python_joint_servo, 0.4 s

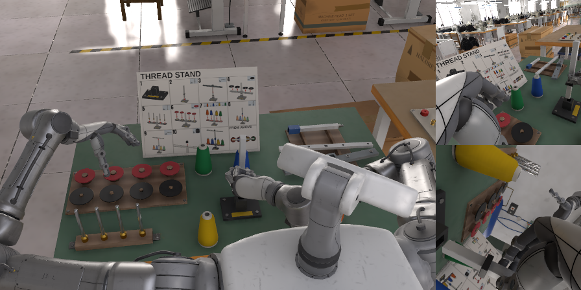R joints 70 41 -96 133 -24 -71 19, 548 37 163, 98 0 -21, 0 100 0, 10, tips 16 37 134, 25 63 136, 7 63 135, -12 47 60. L joints 30 79 -5 106 118 -71 2, 567 368 242, -17 -45 -87, -81 57 -13, 104, tips 9 10 133, 25 -112 135, 6 -113 135, -11 -113 131. Torso joints 560. Base. Camera -358 210 1028, 76 -9 -64, -12 -99 -1
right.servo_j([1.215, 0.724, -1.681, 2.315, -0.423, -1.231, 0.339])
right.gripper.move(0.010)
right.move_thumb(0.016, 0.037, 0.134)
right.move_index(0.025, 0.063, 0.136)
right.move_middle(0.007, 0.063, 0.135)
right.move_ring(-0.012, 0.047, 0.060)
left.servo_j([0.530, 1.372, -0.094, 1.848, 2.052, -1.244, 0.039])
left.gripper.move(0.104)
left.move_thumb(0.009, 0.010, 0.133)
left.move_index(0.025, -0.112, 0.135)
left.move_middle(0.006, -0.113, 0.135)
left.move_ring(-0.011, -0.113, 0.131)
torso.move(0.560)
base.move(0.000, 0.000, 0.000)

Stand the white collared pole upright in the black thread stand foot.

right.servo_j([1.195, 0.723, -1.675, 2.309, -0.441, -1.219, 0.357])
right.gripper.move(0.000)
right.move_thumb(0.019, 0.063, 0.123)
right.move_index(0.023, 0.048, 0.130)
right.move_middle(0.006, 0.051, 0.129)
